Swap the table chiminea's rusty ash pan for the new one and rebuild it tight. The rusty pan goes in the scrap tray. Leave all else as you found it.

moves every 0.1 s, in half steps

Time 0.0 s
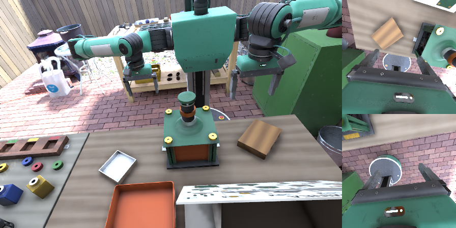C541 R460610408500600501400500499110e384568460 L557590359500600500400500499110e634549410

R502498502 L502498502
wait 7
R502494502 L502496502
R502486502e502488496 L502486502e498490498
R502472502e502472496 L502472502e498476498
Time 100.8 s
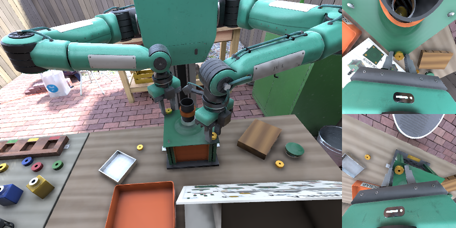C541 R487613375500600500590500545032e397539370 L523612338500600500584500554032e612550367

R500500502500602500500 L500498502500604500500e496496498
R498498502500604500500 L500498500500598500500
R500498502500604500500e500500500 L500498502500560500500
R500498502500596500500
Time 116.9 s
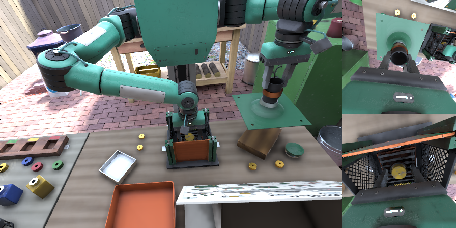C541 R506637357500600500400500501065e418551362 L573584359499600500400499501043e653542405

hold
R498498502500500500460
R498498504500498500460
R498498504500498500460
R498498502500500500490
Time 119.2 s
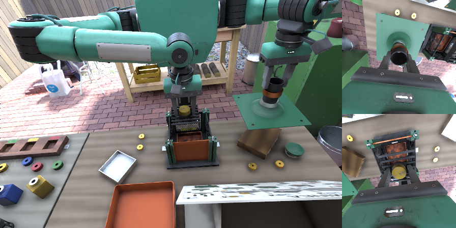C541 R501601358500600500400500500048e409531366 L573584359499600500400499501043e653542405

R409488517e415494538
R395494521e403496549
R393500521e404504555
R393506521e408512561
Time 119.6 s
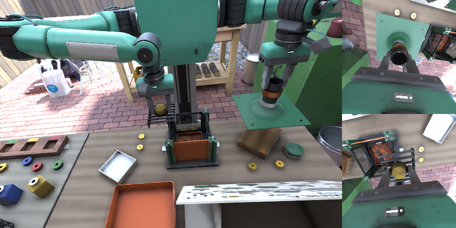C541 R480600361500600500400500500048e389530376 L573584359499600500400499501043e653542405

R393516521e410518567
R395526521e414526572 L498494502
R401538519e422532572
R403546517e430530574
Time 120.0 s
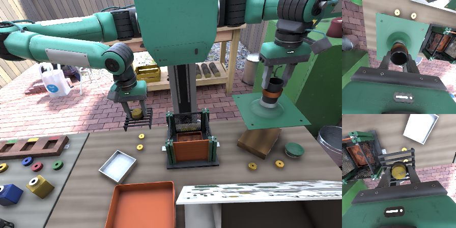C541 R457606365500600500400500500048e369536392 L573584359499600500400499501043e653542405

R405550517e436530576
R407550519e446530576
R407550519e448526581
R407550517
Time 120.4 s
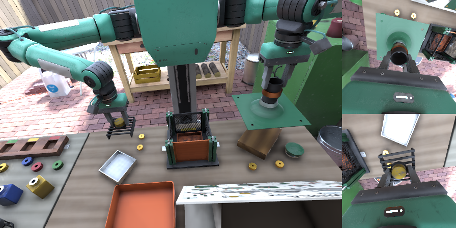C541 R437618368500600500400500500048e356542410 L573584359499600500400499501043e653542405

R407550517
R409550517
R420548516
R434550514
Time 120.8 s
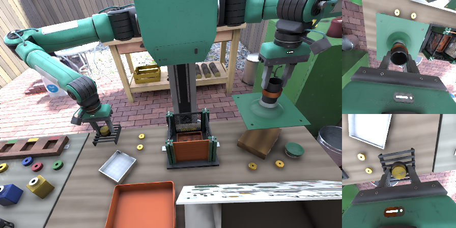C541 R417630371500600500400500500048e348547427 L572584359499600500400499501043e653541405

R458548509
R482542505
R494530502
R500518502
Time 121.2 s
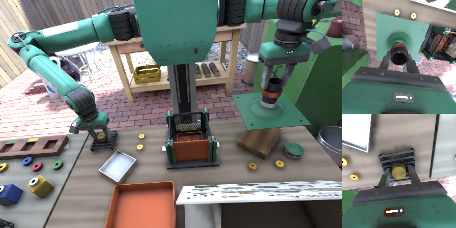C541 R411640372500600501400500500048e347550430 L572584359499600500400499501043e653541405

R502506502
hold
hold
R502500504500500500517
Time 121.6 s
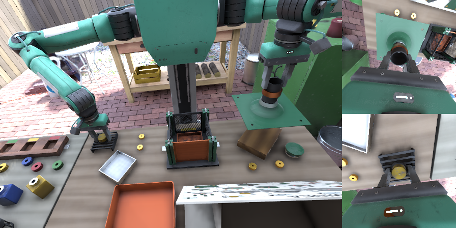C541 R411641372500600500400500500048e347550430 L573584359499600500400499501043e653541405

R500498502
R500498502
hold
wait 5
R502498502
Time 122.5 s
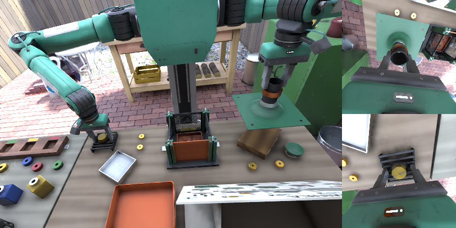C541 R411641372500600500400500500065e347550430 L573584359499600500400499501043e653541405

hold
hold
hold
R500484504500500500521e498508506 Le498512496
R502470504500502500500
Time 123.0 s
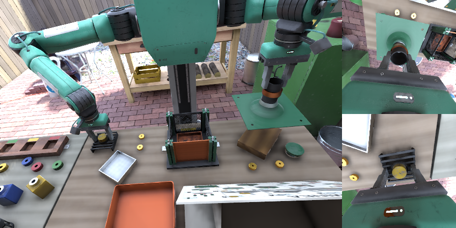C541 R411640372500600501400500500075e347551430 L573584359499600500400499501043e653542405

R510456500498504500500
R522446497498508500500
R546448495500514500500
R572452490502520500500
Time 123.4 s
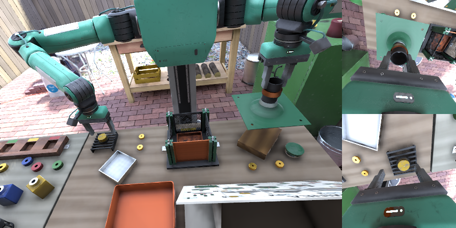C541 R417630371500600500400500507086e347550429 L572584359499600500400499501043e653543405

R590454485500524500500e533482413
R600454485500524500500e543478401
R600456487500524500500 Le498496498
R600456485500526498500
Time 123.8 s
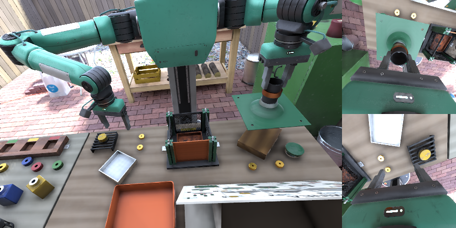C541 R438620368499600500403499525086e356545408 L573584359499600500400499501043e653543405

R600456485500526498500
R600458487500524500500
R602460485500524500500
R604466485500526498500
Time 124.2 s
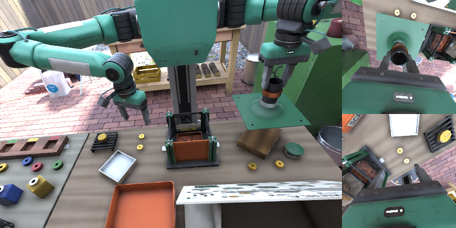C541 R460611364499600500410499543086e372541389 L573584359499600500400499501043e653543405

R605476483500526498500e588484423
R604484485500524498500
R606492485498524498500
R607498483498524500500
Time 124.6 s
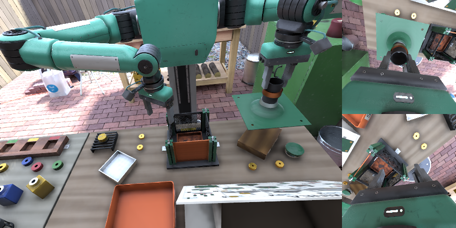C541 R484607361500600500420500559086e393538373 L573584359499600500400499501043e653543405

R600502485500524500500
R588506487500522498500e589504461
R562520492498516498500
R536534497498512498500 L496494504
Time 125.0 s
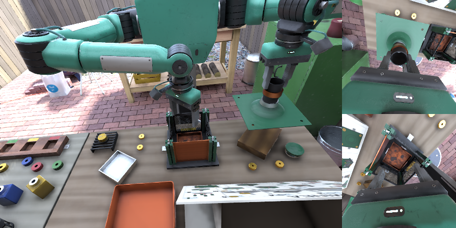C541 R504610357499600500430499572086e412539364 L573584359499600500400499501043e653543405

R512556500
R500572500
R498578500
R498574502
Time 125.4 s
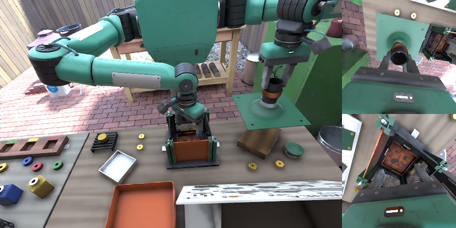C541 R506625357500600500432500573086e415548362 L573584359499600500400499501043e653543405

R498556502
R498534504
R498514504
R498504502
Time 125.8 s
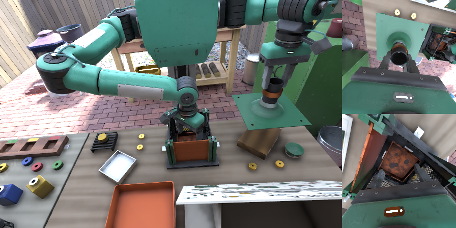C541 R506634357500600500432500573086e416553362 L573584359499600500400499501043e653543405

hold
hold
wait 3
R496496502
hold
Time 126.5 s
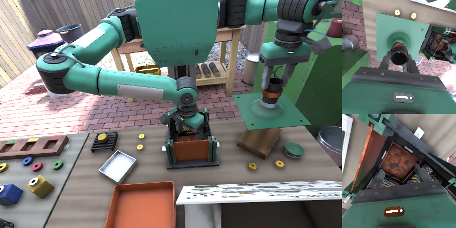C541 R505634357500600500432500573086e416553362 L573584359499600500400499501043e653543405

hold
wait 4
R498510504
R498522504
R500532502e508514498
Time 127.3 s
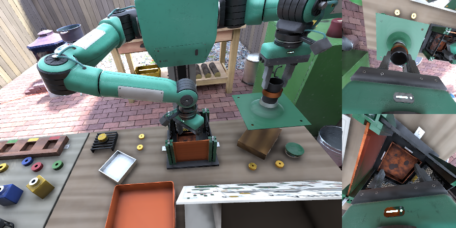C541 R505636357500600500432500573086e416555362 L573584359499600500400499501043e653543405

R500536502
R498530502
R498520502
R498510502
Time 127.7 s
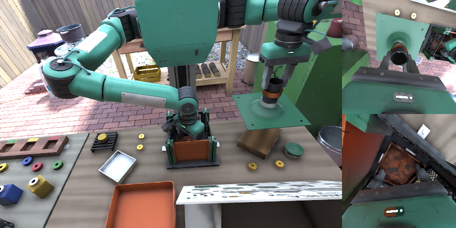C541 R506643357500600500432500573086e417558362 L573584359499600500400499501043e653543405

hold
hold
R498498502500500500519
hold
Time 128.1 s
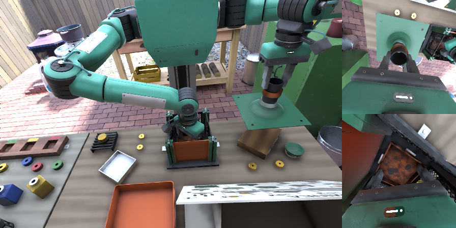C541 R506643357500600500432500573100e417558362 L573584359499600500400499501043e653543405

hold
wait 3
R498488502
R498474502
R498456502
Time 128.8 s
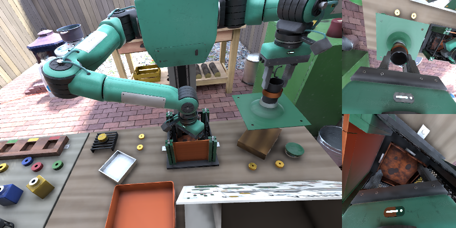C541 R505641357500600500432500573101e417557362 L573584359499600500400499501043e653543405

R498440504
R500418504
R500404504
R498400504
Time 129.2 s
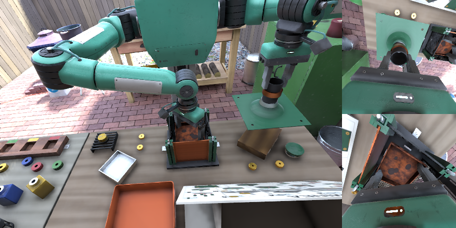C541 R506625357500600500432500573101e415548362 L573584359499600500400499501043e653543405

R498406502
R494422496e492452506
R486444488e492468506
R471464465e478484509
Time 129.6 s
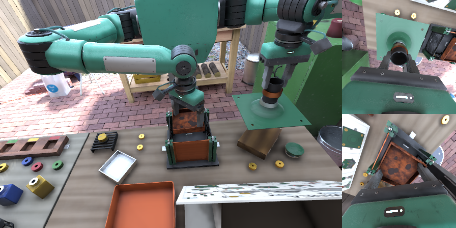C541 R504608356500600500432500573101e413538364 L573584359499600500400499501043e653543405

R456480445
R442490426500502500500
R436494416
R432498414500502500500
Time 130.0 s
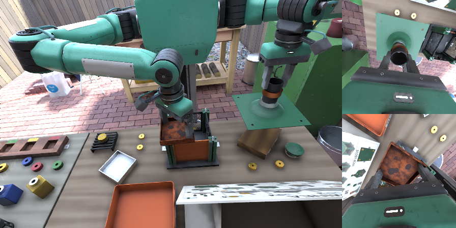C541 R493606340500600501433500574101e405538367 L573584359499600500400499501043e653543405

R432500414
R434506414498502500500
R436518416
R440536422498502500500
